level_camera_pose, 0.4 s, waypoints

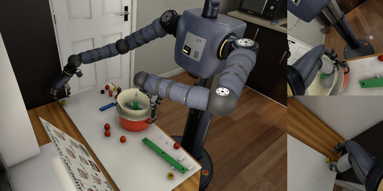R -415 761 982, 0 100 0, -80 0 -60, 47, tips 15 16 124, 23 78 125, 6 78 125, -10 40 66, -21 39 59. L 93 651 810, 0 100 3, -54 2 -84, 11, tips 15 -32 124, 24 -58 125, 6 -59 125, -10 -42 56, -22 -42 51. Camera 827, 4 59 81, 100 -6 0
R396690496500600500420500440047t500500500i500500500m500500500r500500500l500500500 L523663452500600503446502416011t500500500i500500500m500500500r500500500l500500500

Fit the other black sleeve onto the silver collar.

R396694496500600500420500440036t500505500i500495500m500495500 L523663452500600503446502416010t500501500i500499500m500499500r501501500l501501500
